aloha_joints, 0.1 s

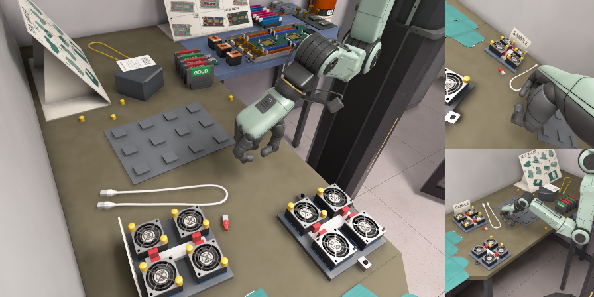R joints -12 -10 125 -14 -81 22, 488 57 80, 0 1 -100, 98 -20 -1, 8, tips 22 37 128, 24 75 130, 8 52 89, -14 48 80. Torso joints 745. Base. Camera 889 398 594, -48 -55 -69, -79 61 5
[-0.214, -0.177, 2.177, -0.246, -1.407, 0.388, 0.07, 0.022, 0.037, 0.128, 0.024, 0.075, 0.130, 0.008, 0.052, 0.089, -0.014, 0.048, 0.080, 0.745, 0.000, 0.000, 0.000]

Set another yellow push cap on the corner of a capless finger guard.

[-0.051, -0.209, 2.199, -0.123, -1.355, 0.183, 0.07, 0.022, 0.037, 0.128, 0.024, 0.075, 0.131, 0.008, 0.052, 0.089, -0.014, 0.048, 0.079, 0.745, 0.000, 0.000, 0.000]
